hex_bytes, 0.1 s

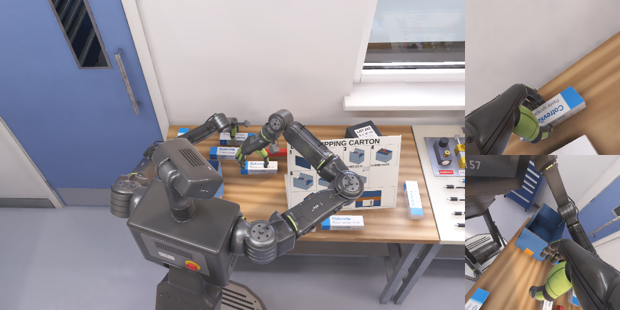R -8 1236 919, 7 99 -10, -99 7 9, 64, tips 15 7 125, 21 86 125, 4 86 125, -12 86 122, -28 89 109. L -91 1477 1262, 9 99 -5, -12 -4 -99, 39, tips 16 -20 124, 21 -75 125, 4 -75 124, -12 -74 122, -27 -74 109. Base. Camera 2331, -5 79 62, 100 7 0

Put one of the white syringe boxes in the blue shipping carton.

80080080080080080055A800800800800800800800800800800800800800800800800800800800800800C0C7FD7EC80480B81C7FF80081B80F8008008007FF8167FF800800800
